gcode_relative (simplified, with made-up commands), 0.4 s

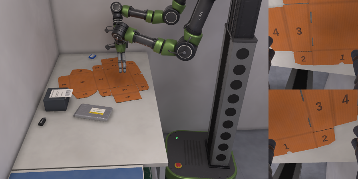R 569 -188 146, 0 0 -100, 21 -98 0, 126, tips 0 -75 146, 12 74 147, -12 74 147. L 519 52 147, -1 1 -100, 21 -98 -1, 126, tips 0 75 145, 12 -74 147, -12 -74 147. Base. Camera 286 1469 892, 10 -84 -54, -99 -10 -2

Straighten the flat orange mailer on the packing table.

T1 G91 G1 X0.4 Y0.2 Z-0.2
T2 G91 G1 X0.4 Y0.2 Z-0.2
M100 (base) 13.5 -65.0 7.4
